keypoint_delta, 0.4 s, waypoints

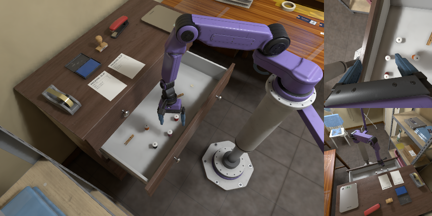R 27 872 458, 11 93 -35, -97 17 16, 94. Camera 1067, -2 85 52, 100 3 0

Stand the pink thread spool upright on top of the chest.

R484603561499496490497456413
